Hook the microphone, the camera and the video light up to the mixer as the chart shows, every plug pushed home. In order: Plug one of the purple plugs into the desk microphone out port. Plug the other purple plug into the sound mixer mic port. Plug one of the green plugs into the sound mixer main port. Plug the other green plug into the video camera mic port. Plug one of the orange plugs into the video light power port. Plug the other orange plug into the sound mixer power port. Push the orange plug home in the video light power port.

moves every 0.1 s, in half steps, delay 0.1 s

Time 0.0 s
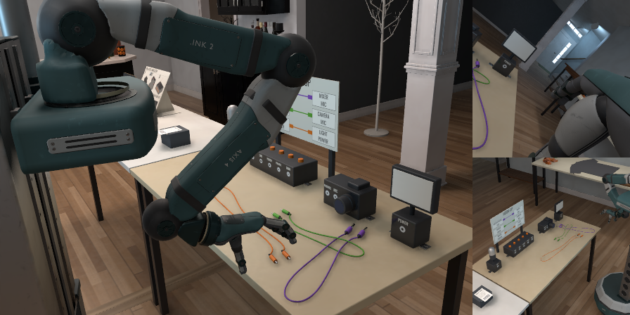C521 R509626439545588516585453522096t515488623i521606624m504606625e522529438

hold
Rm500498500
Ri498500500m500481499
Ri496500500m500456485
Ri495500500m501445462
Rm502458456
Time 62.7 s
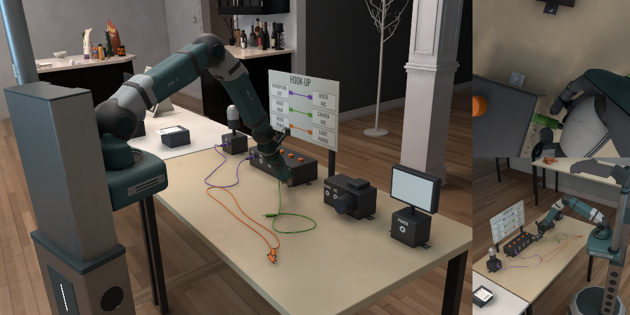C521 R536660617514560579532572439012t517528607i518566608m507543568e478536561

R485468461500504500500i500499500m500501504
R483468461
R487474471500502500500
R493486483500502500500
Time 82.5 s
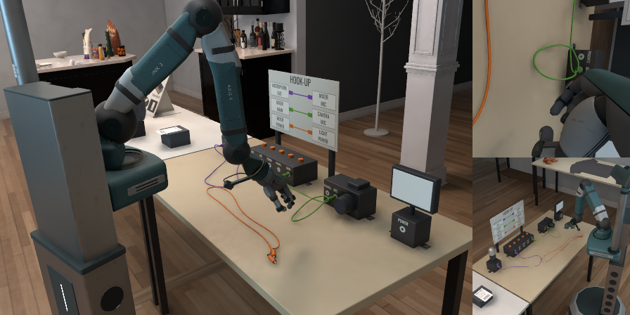C521 R529647521542577453557518580010t518529607i518565608m506543574e480511520

R448520409539566499500
R451520412537564506500
R457518420532560508500
R468514440524544509500
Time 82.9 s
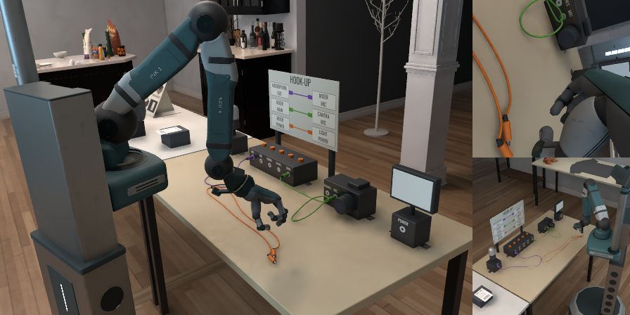C521 R517652503521590461589500546010t518529607i518565608m506543574e483514509

R478510459515530509500
R491506478506514504500
hold
R498500496500500500500
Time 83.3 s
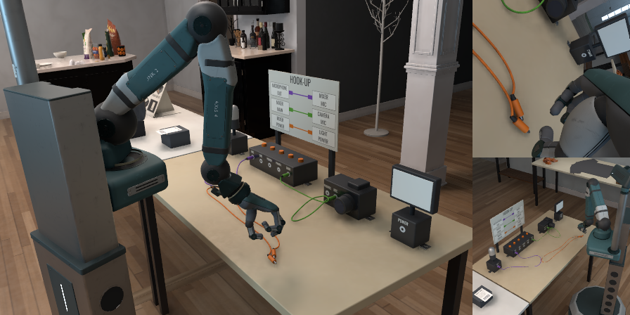C521 R513654497510594467596500529010t518529607i518565608m506543574e483515502

hold
R502502499
R506514498500500500500
R507528497
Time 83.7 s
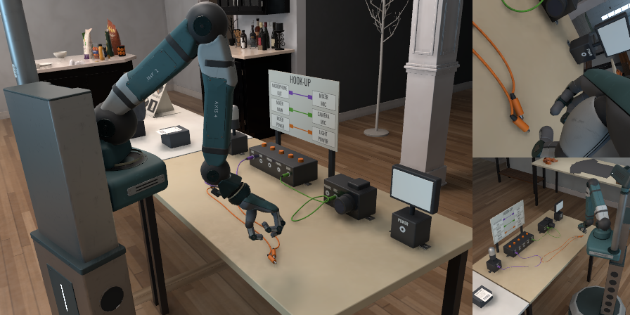C521 R513654496510594467596500529010t518529607i518565608m506543574e483515502

R513548494
R517560493500502500500
R513558490
R509544490500502500500
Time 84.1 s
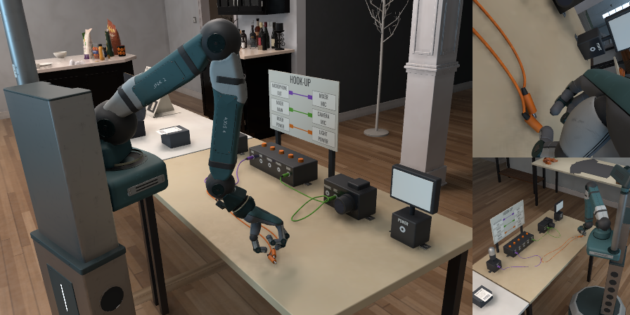C521 R516665495509594467596500528010t518529607i518565608m506543574e490524500

R506528493
R502518495500502500500
hold
hold
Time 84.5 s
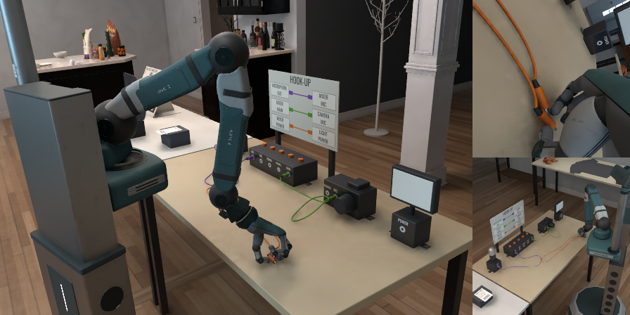C521 R517670494509594467596500527010t518529607i518565608m506543574e494531498

hold
Rt500504500i500495500
hold
Rt500504500i500495500
Ri501495500
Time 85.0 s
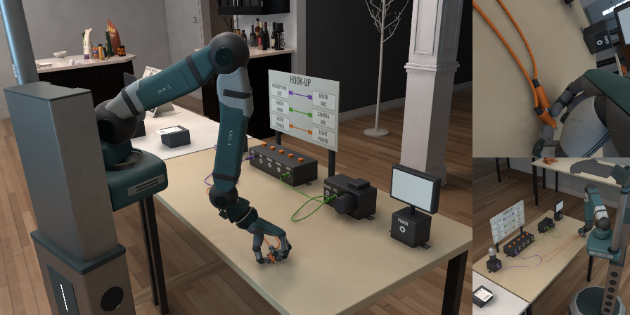C521 R517670494509594467596500527006t518532607i518562608m506543574e494532498

Rt500502500i501495500
Rt500502500i501495500
Rt500498499i500499499
Rt500501498i500497498m500500499
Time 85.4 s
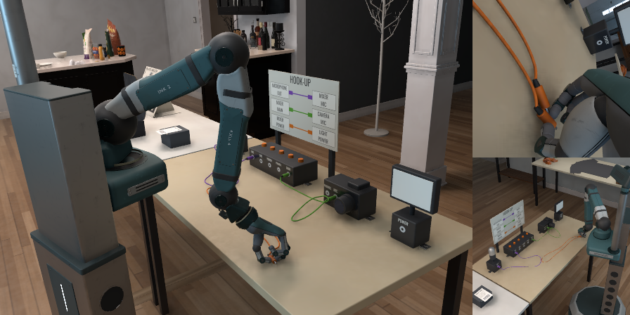C521 R517670494509594467596500527002t518534607i519558609m506543574e494531498

Rt501504497i501495497m501500497
Rt501506497i501495497
Rt501506498i501494497m500500497
R502500495495496498500m500500497
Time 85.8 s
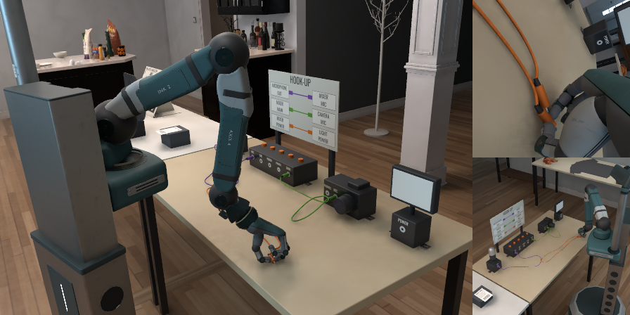C521 R516670494509594467596500527001t518534605i519557608m507544571e494532498

R504500489489490494500t500506498m500500497
R504498485482484493500i501493497m500500497
R506498482477480492500m500500497
R506500484479482492500t500504499i501495498m500500497
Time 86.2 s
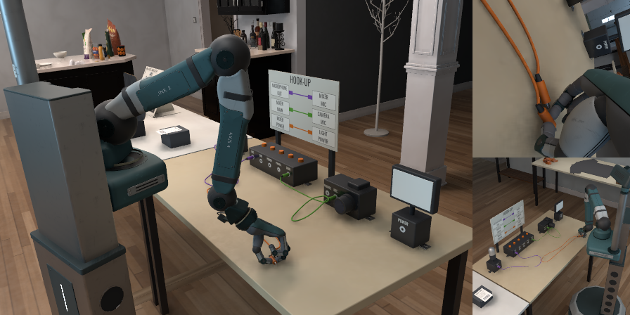C521 R517670491514591461594500533001t518534606i518557608m507544568e495533497

R504500489484488494500t500502499i501497498
R501500493492494497500t500501500i500499500m500500501
Rt500499500i500501500m500500502
Rt500496501i499503500
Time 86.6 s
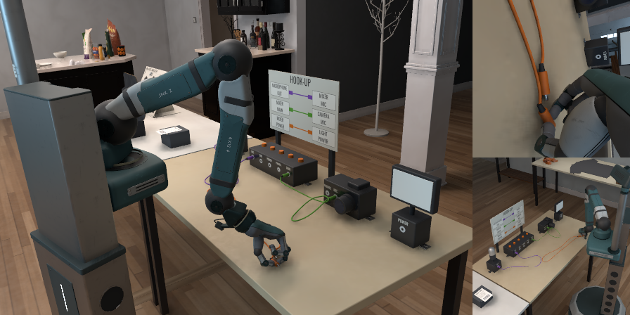C521 R519670489522585452591500542001t518534606i519557608m507544565e496535496

Rt500494501i499505499
Rt500494500i499507499m500500502
Rt500498499m500500505
Rm500500506
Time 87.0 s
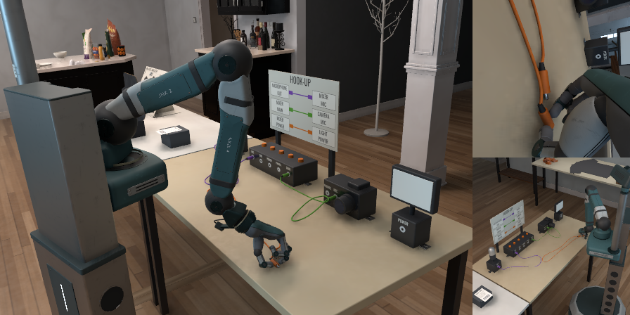C521 R519670489522585452591500542009t518529607i518562608m507544567e496536496

R499500503500498500500
R496502511500496500500t500501500m500500503
R492504517500496500500
R494502511500496500500
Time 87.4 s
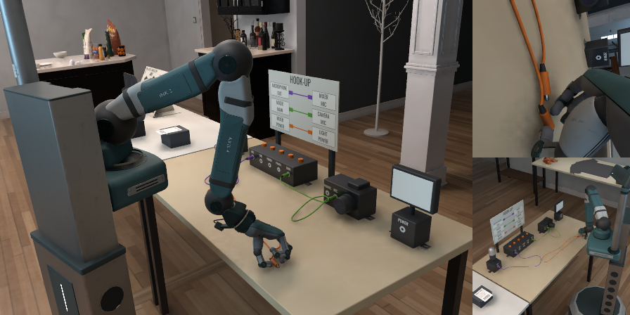C521 R518670489522585452590500543011t518529606i517565608m507543573e496536497

R498500505
hold
hold
Rt500505500i501495500
hold
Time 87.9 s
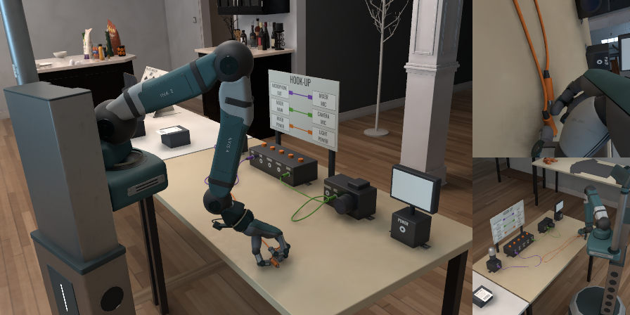C521 R518670491523585453590500544010t518529606i517565608m507543574e497536498

Ri501495500
Ri500495500
Ri500495500
Rt499502500i500495500
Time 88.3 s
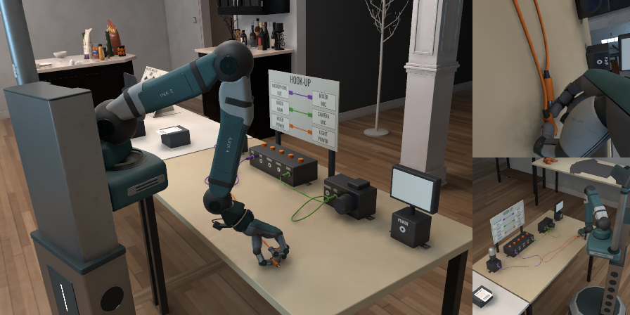C521 R518670491523585453590500544003t518534606i518559608m507543574e497536498

Rt500499499i500499499
Rt500502498i500497498m500500498
Rt501505496i501495496m500500497
Rt501507497i501494497m500500497
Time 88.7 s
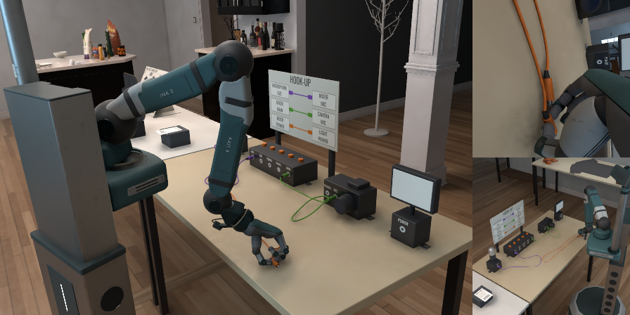C521 R517670491523585453590500544002t518533606i518557608m507543574e497536498

Rm500500497
R500492500t500503499i501496498m500500497
R500480500m500500497
R500462500m500500497
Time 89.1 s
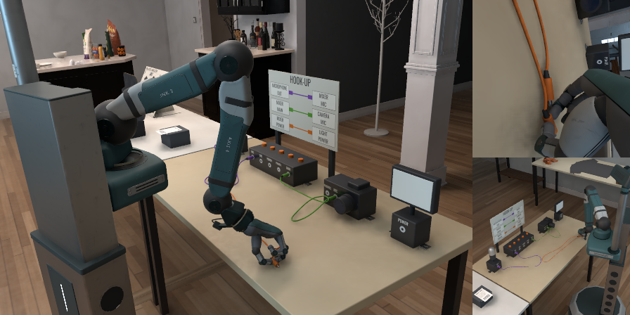C521 R518669491523585453590500544001t518534606i518557608m507543570e496536498

R500452500m500500497
R500466500
Rm500500497
R499498498
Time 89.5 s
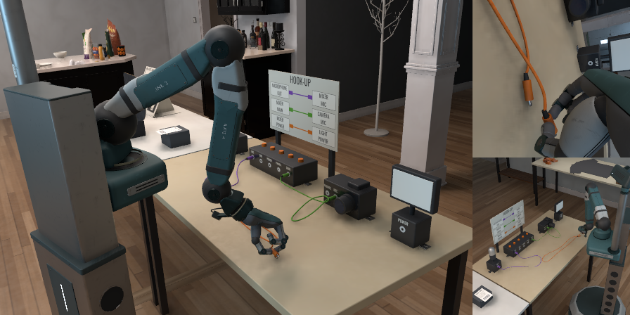C521 R517662491523585453590500544001t518534606i519557608m507543566e492527499

hold
R502498499m500501499
R513494505494492502500
R528488510487482506500
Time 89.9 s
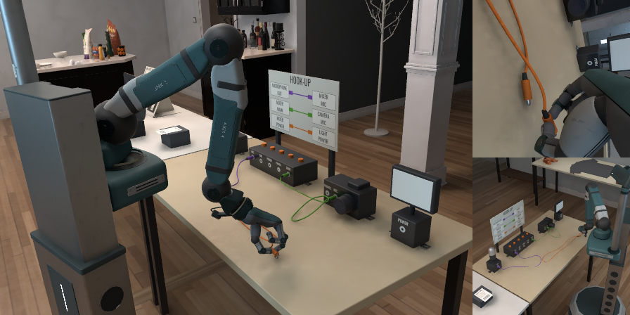C521 R517661491523585453590500544001t518534606i519557608m507544564e492527499

R549480518478470509500
R567472525471460513500
R582468530466452512500t500505498i500495498m500501499
R588466532462448514500i501494497
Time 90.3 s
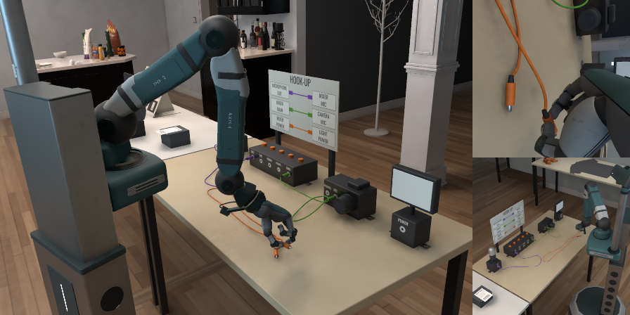C521 R527657494529579446578513561002t518534606i519557608m507544563e489521503

R590470533462446514500t500507497i501493497
R590474533462446512500t501508497i502492496
R590480533462446512500t501509496i502491495
R593486534464444511500t501510495i502490494
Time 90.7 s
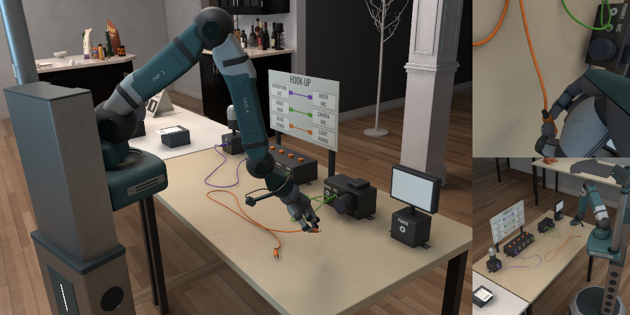C521 R547651500544566440548539578002t518534606i519557608m507545563e486518509

R595494533464444511500
R595498533464444511500t501510495i501489494
R594504531465444511500
R596510531465444511500
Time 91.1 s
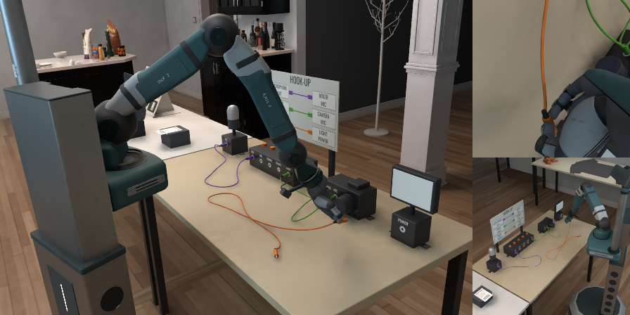C521 R568648507563555445511564576002t518534606i518557608m507545563e490523513

R593514530467446510500
R585514526471450508500
R565510520478460505500
R542508512486474504500
